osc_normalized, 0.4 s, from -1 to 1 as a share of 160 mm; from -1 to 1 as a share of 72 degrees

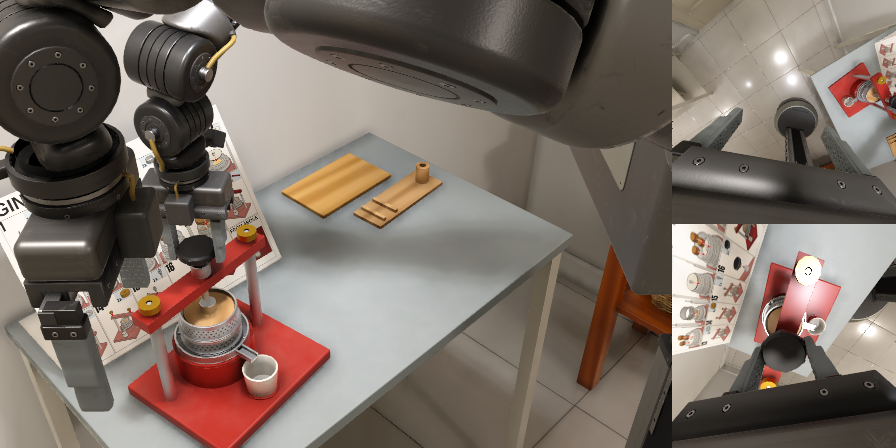R 591 -141 240, 0 0 -100, -99 11 0, 54. L 547 284 518, 0 0 -100, 0 -100 0, 110. Base. Camera 375 672 909, 2 -79 -61, -100 -1 -2

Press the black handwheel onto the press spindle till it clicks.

[0.004, -0.001, -0.049, 0.000, 0.000, 0.000, 0.22, 0.000, 0.000, 0.000, 0.000, 0.000, 0.000, -1.00, 0.000, 0.000, 0.000]
